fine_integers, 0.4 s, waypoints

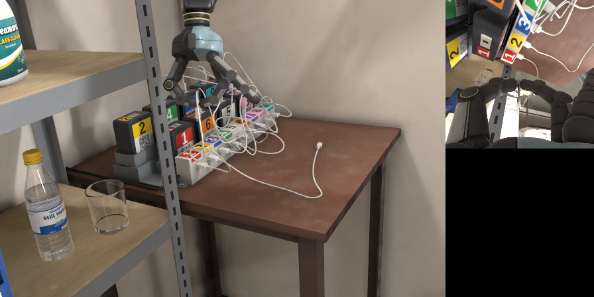R 706 -70 178, -9 32 -94, -95 -30 -2, 4, tips 0 -17 158, 30 126 156, 0 10 162, -30 125 156. Base. Camera 191 822 484, 43 -82 -37, -90 -43 -9
70569,-6967,17835,-23453,17083,3921,383,0,-1699,15822,3034,12623,15552,0,1014,16163,-3034,12544,15614,0,0,0

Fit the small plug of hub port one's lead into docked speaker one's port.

74087,-8605,18267,-19657,20728,3740,0,0,-317,14978,3034,12649,15527,0,-1381,14499,-3034,12589,15649,10,0,-2
